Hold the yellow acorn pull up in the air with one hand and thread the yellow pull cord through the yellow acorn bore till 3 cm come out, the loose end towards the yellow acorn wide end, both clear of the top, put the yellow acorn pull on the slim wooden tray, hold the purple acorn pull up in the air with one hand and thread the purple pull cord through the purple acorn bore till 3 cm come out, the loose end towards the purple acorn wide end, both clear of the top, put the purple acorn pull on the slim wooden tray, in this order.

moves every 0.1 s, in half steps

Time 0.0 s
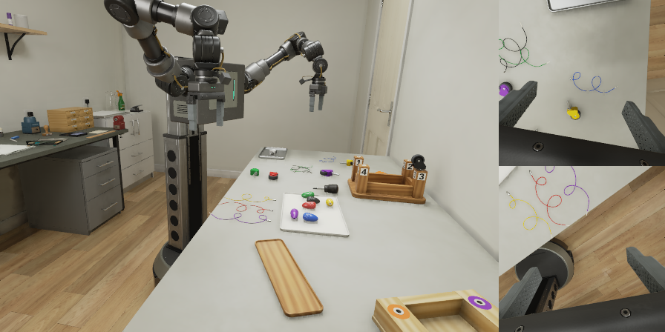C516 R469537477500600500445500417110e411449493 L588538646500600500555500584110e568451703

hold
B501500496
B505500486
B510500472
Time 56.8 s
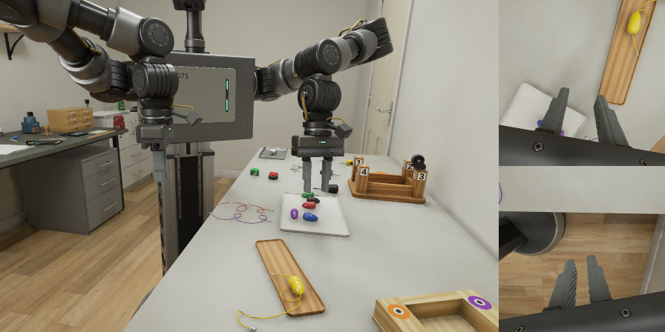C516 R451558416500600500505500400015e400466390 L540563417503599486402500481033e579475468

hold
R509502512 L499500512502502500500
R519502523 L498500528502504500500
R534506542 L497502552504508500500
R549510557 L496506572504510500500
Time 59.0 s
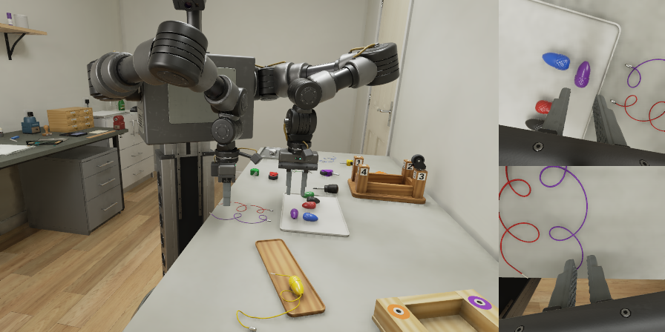C516 R486589458500600500505500400015e465491409 L537583464500600500401500513030e590488475

hold
R500508500 L500510500
R502518500 L500524500
R502532500 L498544500500502500500
R502538500498498500500 L498556500500504500500
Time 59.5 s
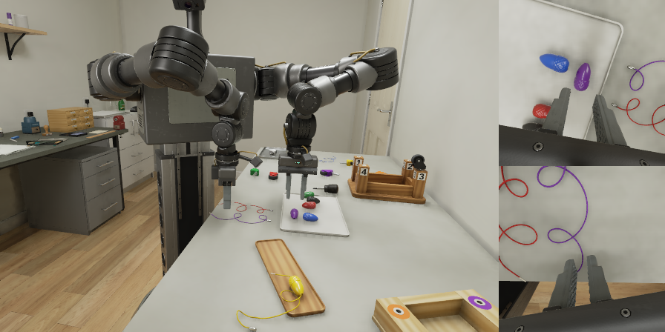C516 R486593457500600500505500400015e465494409 L537588464500600500401500513030e590493474

R500540502 L498560500
R500534500e506522502 L500552500
R500524500 L500536500
R500516500 L500522500
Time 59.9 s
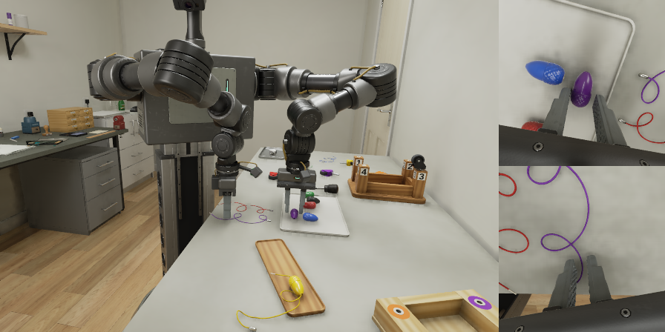C516 R486600457500600499506499400015e467499410 L537598464500600501401500514030e590503472

L500512500
hold
R500500500
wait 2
R498502500
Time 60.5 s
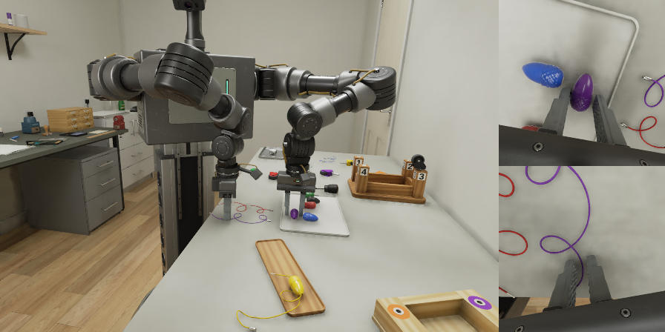C516 R486601458500600499506499400015e467500410 L537600464500600500401500514030e590504472

R500506500e496518494
R500508500e491528488
R500510500e493528490
R500510500e496518494
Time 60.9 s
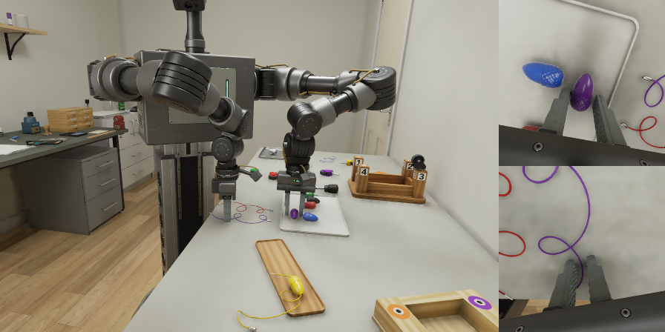C516 R486602457500600500506500400015e466504408 L537600464500600500401500514030e590504472

R500510502
R500500500500500500500
hold
R500500500
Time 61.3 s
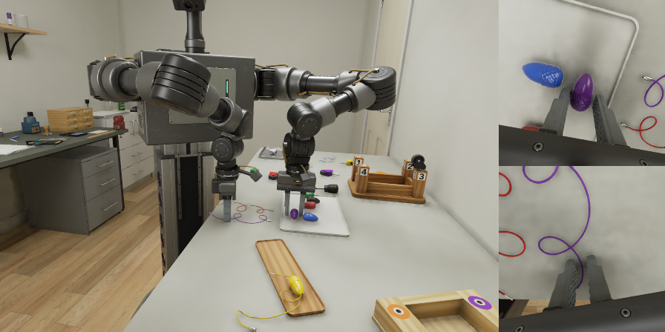C516 R486602457500600500506500400015e465505408 L537600464500600500401500514030e590504472

hold
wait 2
R500504500
R500506500
hold
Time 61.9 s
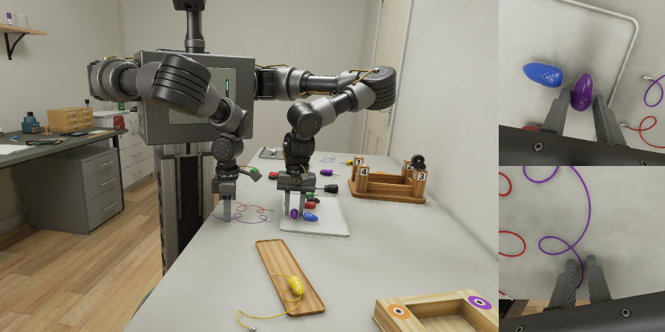C516 R486602458500600500506500400015e466505408 L537600464500600500401500514030e590504472

hold
R500504500
R500500500500500500485 L500500500500500500470
hold
hold
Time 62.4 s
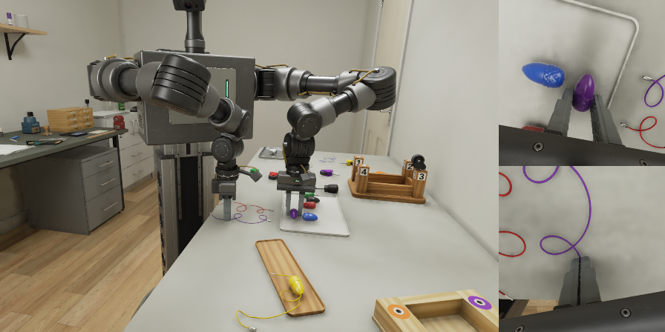C516 R486602458500600500506500400000e465505408 L537600464500600500401500514024e590504472

hold
hold
hold
hold
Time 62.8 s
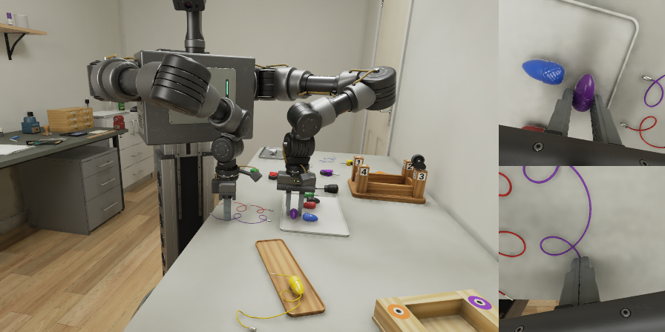C516 R486602458500600500506500400000e466505408 L537600464500600500401500514023e590504472

hold
hold
hold
hold
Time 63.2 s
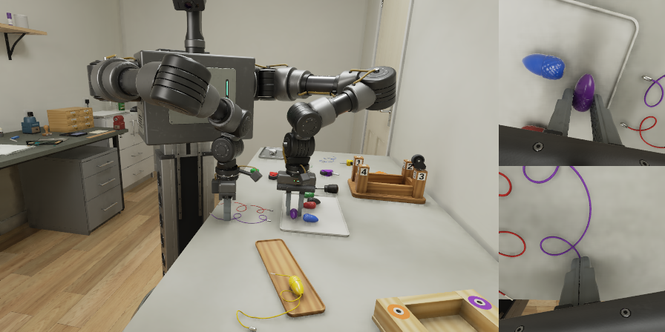C516 R486602458500600500506500400000e466505408 L537600464500600500401500514023e590504472

hold
R500494500 L500494500
R500486500 L500486500
R500474500 L500474498
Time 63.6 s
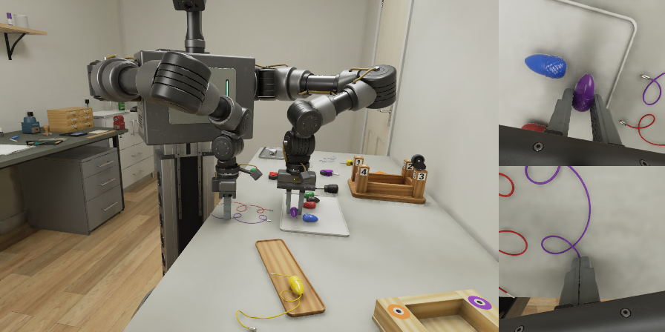C516 R486600458500600500506500400000e465504408 L537598464500600500401500514023e590503472

R500462500500498498500 L500462496
R500444498500496498500 L501450488498502504500
R502426496502492496500e481432489 L503438478498506508500
R504412494504486494500e469422484 L504430466495512514500
